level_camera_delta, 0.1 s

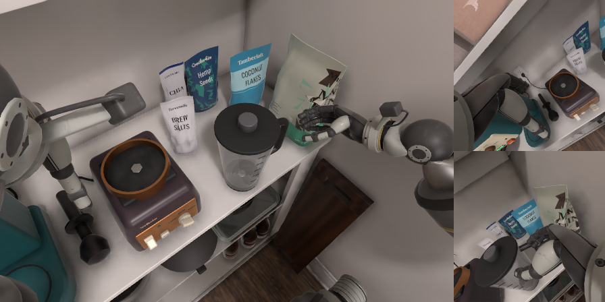R 165 426 362, -91 41 0, 10 21 97, 53, tips 13 7 104, 18 72 105, 3 72 105, -10 73 102, -24 75 92. L -168 253 154, 0 100 0, 61 0 -79, 81, tips 13 10 103, 18 -89 104, 3 -89 105, -11 -90 102, -24 -88 86. Camera 652, 1 82 58, 100 -1 0

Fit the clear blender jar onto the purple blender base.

R507510493505508516499i500500500m500500500r499501500l500501500 L500500500
